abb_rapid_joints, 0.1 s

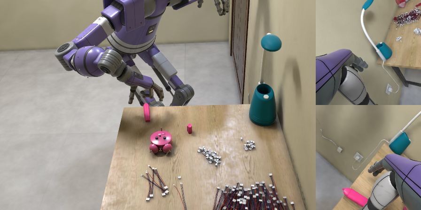R joints 30 73 20 106 103 -78 -44, 444 -375 59, 1 1 -100, 58 82 2, 96, tips 15 -12 123, 23 106 124, 6 106 125, -10 40 66. L joints 158 21 -75 108 88 -104 86, 454 -15 313, 0 0 -100, -100 0 0, 96, tips 15 12 123, 21 -106 124, 4 -106 125, -13 -107 122. Torso joints 247. Camera 1414 -1057 913, -64 49 -60, 65 75 -9
T_ROB_R: MoveAbsJ [29.7,73.0,19.8,106.2,102.8,-78.0,-43.6], vmax, fine, tool0;
T_ROB_R: g_MoveTo 96.0;
T_ROB_R: Set_thumb [15.0,-12.3,123.0];
T_ROB_R: Set_index [23.3,105.5,124.3];
T_ROB_R: Set_middle [6.1,106.3,125.3];
T_ROB_R: Set_ring [-10.1,40.1,66.4];
T_ROB_L: MoveAbsJ [157.5,20.8,-74.7,108.2,88.0,-104.3,86.4], vmax, fine, tool0;
T_ROB_L: g_MoveTo 96.0;
T_ROB_L: Set_thumb [15.1,12.0,123.1];
T_ROB_L: Set_index [21.1,-105.7,124.2];
T_ROB_L: Set_middle [4.0,-106.2,125.3];
T_ROB_L: Set_ring [-12.5,-106.9,121.6];
Set_torso [247.2];

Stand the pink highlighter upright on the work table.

T_ROB_R: MoveAbsJ [29.5,72.8,19.9,106.4,102.6,-78.0,-43.5], vmax, fine, tool0;
T_ROB_R: Set_thumb [15.0,-8.8,123.5];
T_ROB_R: Set_index [23.3,99.0,125.3];
T_ROB_R: Set_middle [6.1,102.3,125.3];
T_ROB_R: Set_ring [-10.1,39.5,67.0];
